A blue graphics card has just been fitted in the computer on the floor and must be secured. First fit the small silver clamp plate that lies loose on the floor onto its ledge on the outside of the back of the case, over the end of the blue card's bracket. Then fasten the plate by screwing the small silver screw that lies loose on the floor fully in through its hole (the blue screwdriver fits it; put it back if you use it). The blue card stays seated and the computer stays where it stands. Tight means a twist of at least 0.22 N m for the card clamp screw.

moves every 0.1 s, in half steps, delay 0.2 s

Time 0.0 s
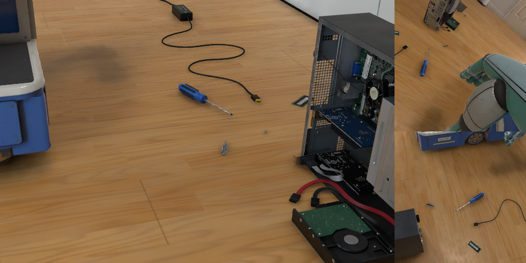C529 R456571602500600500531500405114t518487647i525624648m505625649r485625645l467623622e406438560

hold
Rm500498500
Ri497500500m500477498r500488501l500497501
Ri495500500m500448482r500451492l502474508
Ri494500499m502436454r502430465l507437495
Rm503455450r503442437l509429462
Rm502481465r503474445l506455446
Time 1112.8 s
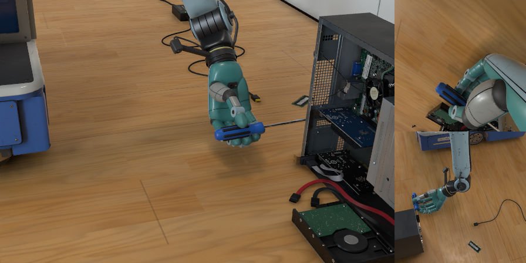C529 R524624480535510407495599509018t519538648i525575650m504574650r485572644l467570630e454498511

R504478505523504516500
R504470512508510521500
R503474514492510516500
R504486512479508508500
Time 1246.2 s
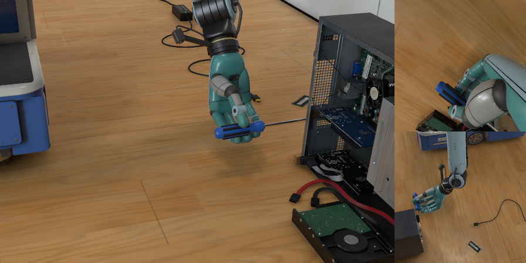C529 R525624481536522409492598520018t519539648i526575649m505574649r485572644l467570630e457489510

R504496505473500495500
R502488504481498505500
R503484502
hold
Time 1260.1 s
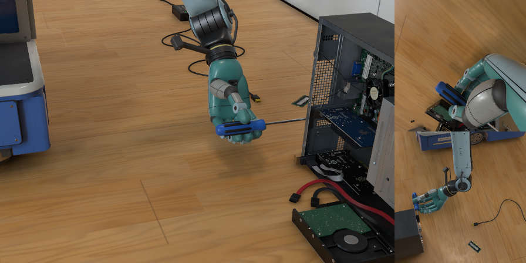C529 R525623481536505407493600503018t518539648i526575649m505574649r484573644l467570630e453500512

R501492498529500511500
R501490498533500511500
R501490498533502511500
R501490498531502510500
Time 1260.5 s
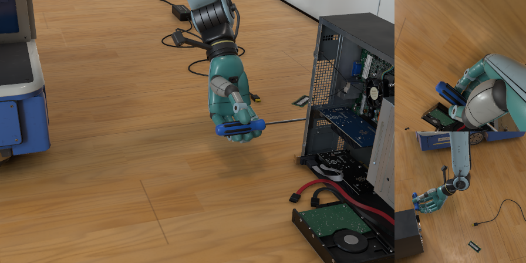C529 R525622481536517408489598514018t519539648i526575649m505574649r484573644l467570630e457491511

R501492498524502507500
hold
R501498498508500502500
R500500500
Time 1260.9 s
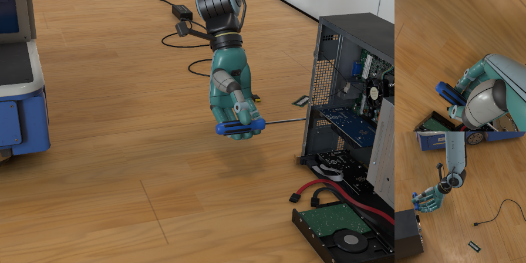C529 R525622481535531412485595527018t519539648i526575649m505574649r484573644l467570630e461482508

hold
hold
R501498498511500505500
R501496498524500507500
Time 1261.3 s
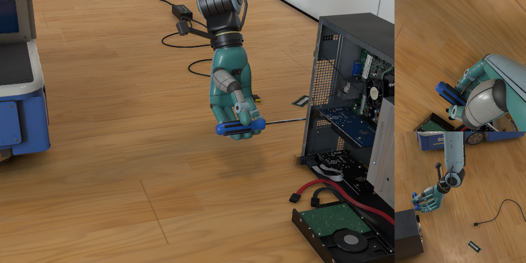C529 R525622481535533412484594529018t519539648i526575649m505574649r484573644l467570630e461481508

R500492496531500510500
R500492496536500510500
R500492496538500511500
R501492494539500512500
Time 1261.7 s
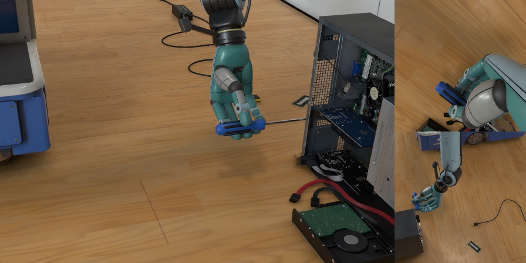C529 R525622481533545417481589541018t519539648i526575649m505574649r484573644l467570630e465474504

R501492494539500512500
R502492492537502513500
R501492494527502510500
hold
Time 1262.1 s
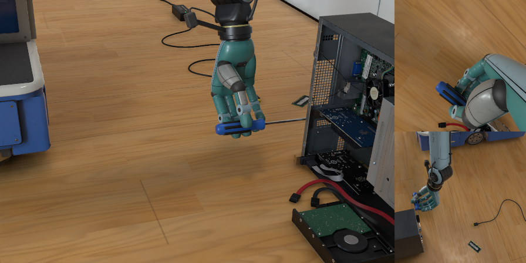C529 R525622481530563428475578557018t519539648i526575649m505574649r484573644l467570630e471465497

R501498498508500502500
hold
hold
hold
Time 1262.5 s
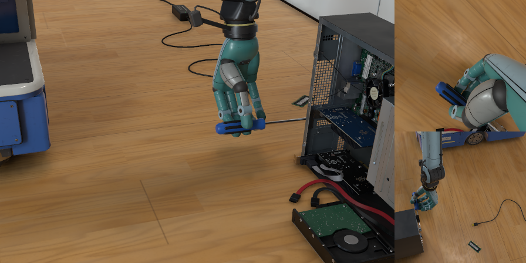C529 R525622480528568432474573563018t519539648i526575649m505574649r484573644l467570630e474463494

R499498497514500504500
R500496496527500510500
R501492491539500512500
R502492489544500513500
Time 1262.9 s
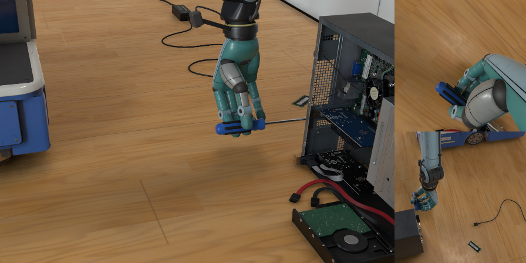C529 R525622480527572436472569566018t518539648i526575649m505574649r484573644l467570630e475461492

R502494489545500514500
R504496490547500515500
R502496492550500514500
R504496493548500513500
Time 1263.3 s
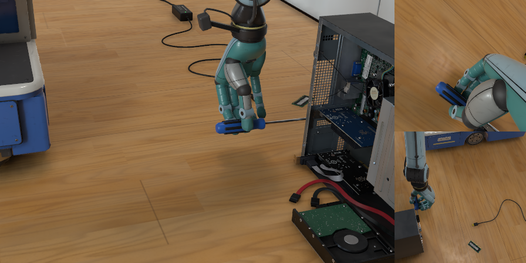C529 R525621480522584451468554578018t518539648i526575649m505574649r484573644l467570630e478459484

R503496495539500510500
hold
hold
hold
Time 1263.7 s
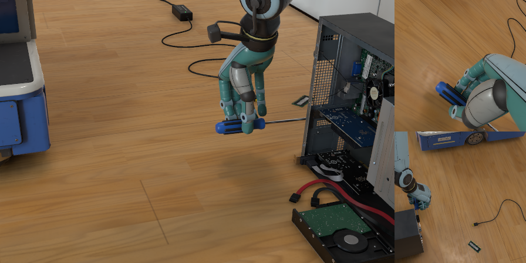C529 R525621480515595473465531589018t518539648i526575649m505574649r484573644l467570630e477462472

hold
hold
R502500497514500504500
R501500494530500509500
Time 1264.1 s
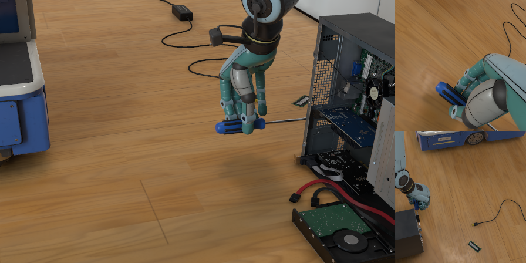C529 R525621480515596474465529589018t518539648i526575649m505574649r484573644l467570630e477463471

R504502490542500512500
R504502490547500515500
R504504490550500514500t500520493i498488496r501499500
R504504490550500514500
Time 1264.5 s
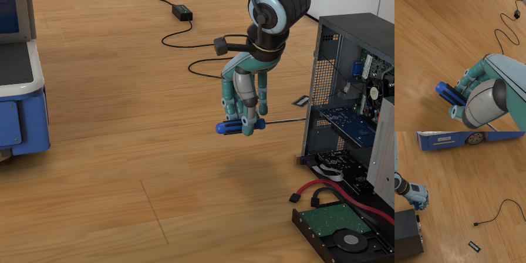C529 R525621479510599491464512593018t518539648i526575649m505574649r484573644l467570630e475470464

R502504492547500512500
R504504493542500512500
R501502494536500510500e439630477
Re451598488
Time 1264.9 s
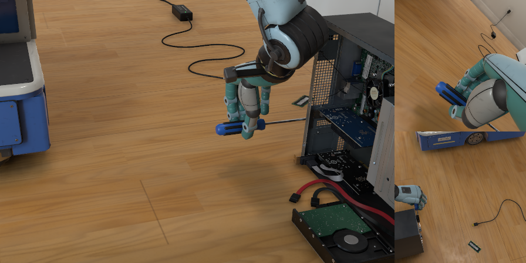C529 R525622479502599516464486592018t519539648i525575649m505574649r485573644l467570630e470487457

hold
R500500500
hold
hold
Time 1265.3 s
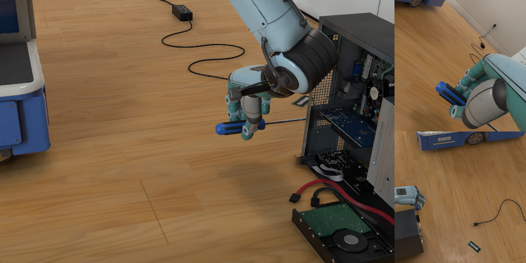C529 R525622479499597526465476590018t519539648i525575649m505574649r485573645l467570630e464499455

hold
R500498500496500500500
R498494499489500498500
R496492500484500495500
R492490498483500494500
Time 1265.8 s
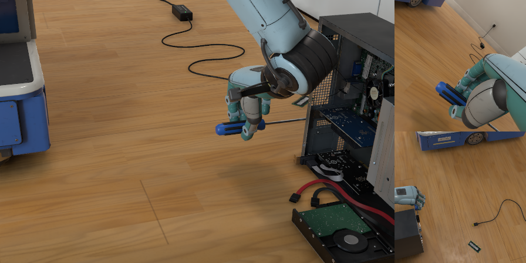C529 R525622479499597526465476591018t519539648i525575649m505574649r485573645l467570630e464499455

R489492498484498495500
R488494497488498497500
R490496501489498498500
R492498502488500497500
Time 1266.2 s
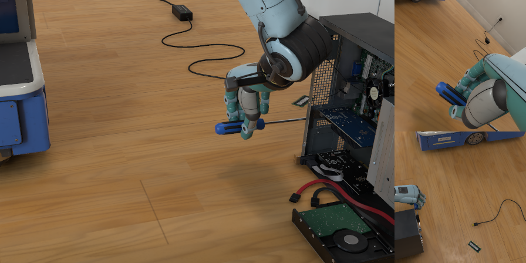C529 R525621479502599517465485592018t518539648i525575649m505574649r485573645l467570630e469486456

R496498507478500494500
R495498509466500491500
R496498510458500488500
R496498510455500486500
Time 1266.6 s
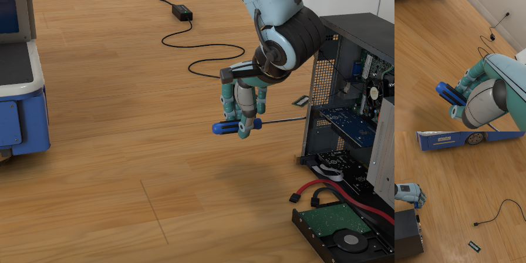C529 R523621479504600509464493593018t518539648i525575649m505574649r485573645l467570630e471478459

R496498510453500485500
R495498511451500484500
R496500510451500484500
R495500511450500486500
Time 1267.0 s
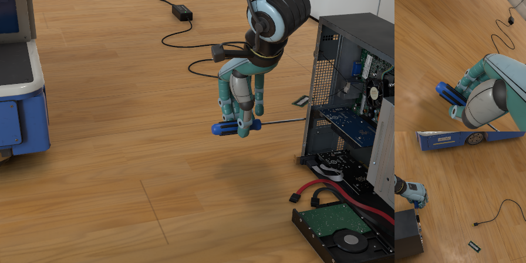C529 R523622479511598485465518592018t518539648i525575649m505574649r485573645l467570630e474466468

R496502510452500487500
R498500511453500485500
R498502511453500485500
R500502512453498485500
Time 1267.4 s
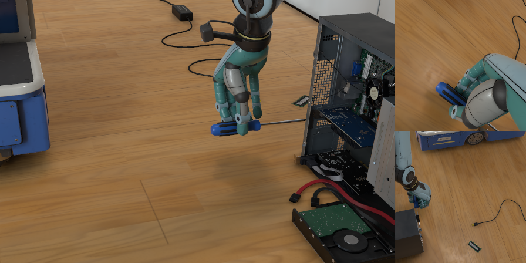C529 R523622479518590460467544584018t518539648i525575649m505574649r485573645l467570630e476460479

R501504514455498486500e481514577
R499506513456498484500e464530574
R498506511454500483500e456540571
R500506507452500482500e453550569
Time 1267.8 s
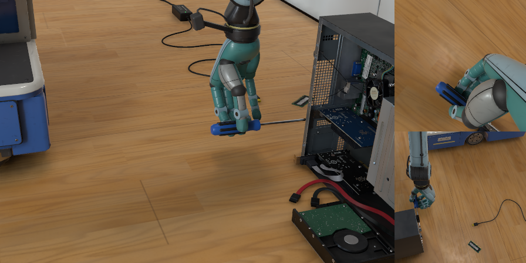C529 R523622479525576440470565570018t518539648i525575649m505574649r485573645l467570630e474461490

R501506506449500483500
R501508506449500483500
R501508506449500483500
R501508506449500483500
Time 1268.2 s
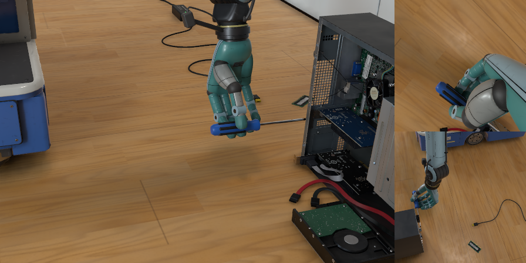C529 R523622480530560426475580555018t518539648i525575649m505574649r485573645l467570630e469466498

R500508504449500483500
R502508504449498483500
R502508504449498483500
R502510501449498483500
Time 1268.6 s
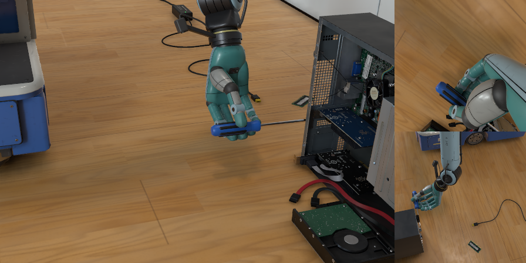C529 R523622480534534412483594530018t518539648i525575649m505574649r485573645l467570630e460482508

R499506502459500486500
R499504502
hold
hold
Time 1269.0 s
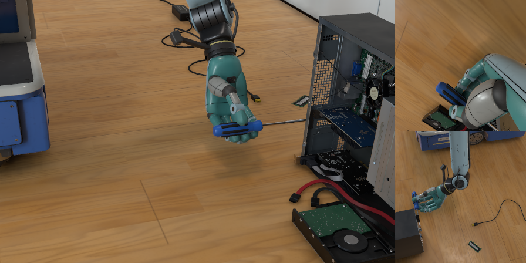C529 R523623480536510407491599507018t518539648i525575649m505574649r485573645l467570630e453498512

R498500499
R498500499498498499500
hold
hold
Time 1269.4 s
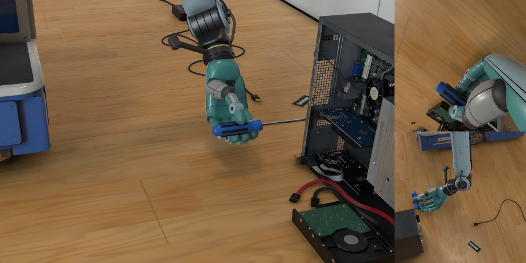C529 R523623480536506407492600504018t518539648i525575649m505574649r485573645l467570630e452499512

R503500499
R506500499
hold
R504498500
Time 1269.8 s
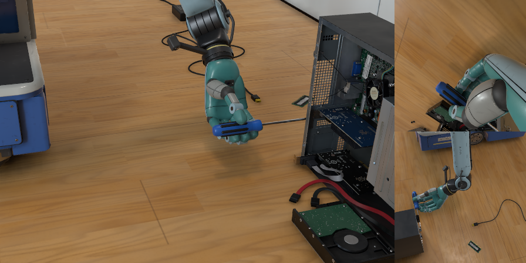C529 R524623480537506407493600503018t518539648i525575649m505574649r485573645l467570630e452500512

hold
R502498501
hold
hold
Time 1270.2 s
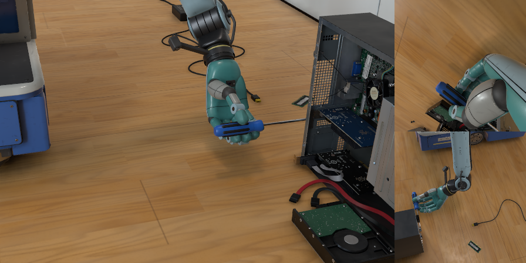C529 R524623480537506407493600503018t518539648i525575649m505574649r485573645l467570630e452500512

hold
R502498501
R503498502
R508498502
R508498502
hold
R505498503501500498500
hold
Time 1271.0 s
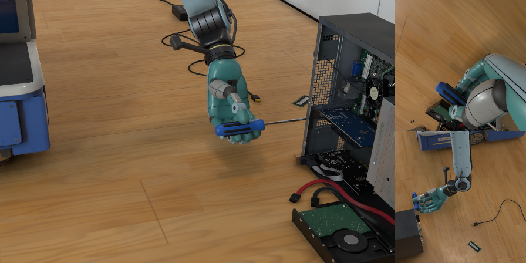C529 R525623481536506407492600503018t519539648i525575649m505574649r485573645l467570630e452500512

hold
R504498500
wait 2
R506500494500494496500
R506504490503490495500
R505502489513490498500
R504496493523492505500i500489497m500492497r499499500
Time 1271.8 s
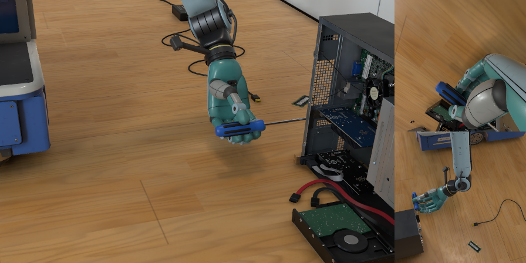C529 R525623480537505407493600503018t519539648i525575649m505574649r485573645l467570630e452500511

R504492498531496510500
R504488500533500511500
R503484511525510513500
R502482523512520512500
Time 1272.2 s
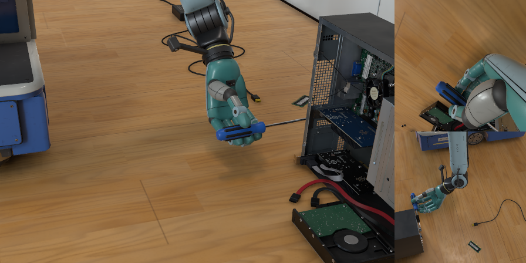C529 R525623479541516410491599514018t519539648i526576649m504574650r484573645l467570630e456490509

R501486524493520507500r501498499
R503494518479512499500
R503502511470506496500
R502506504468500492500
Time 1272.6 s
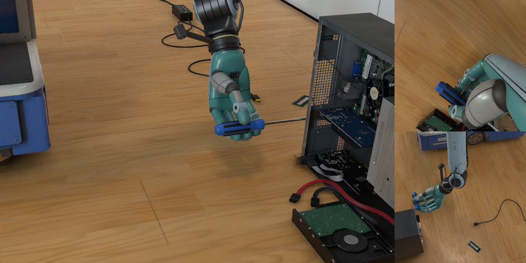C529 R524622481533523408487597519018t519539648i526576649m504574650r485573645l467570630e458489511

R505510491475490487500
R505512480488480485500
R505508480506480490500
R504502486522486499500e511442479
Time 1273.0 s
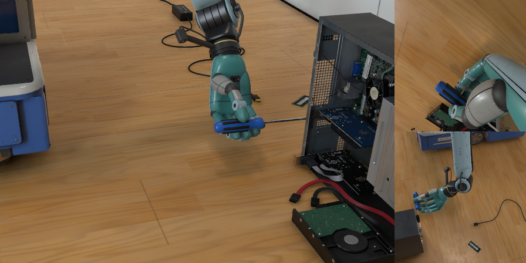C529 R525622481534508406491599505018t519539648i526576649m504574650r485573645l467570630e453500512

R504494493531492507500
R504490498534498509500
R502494508527506505500
R501500517517514499500
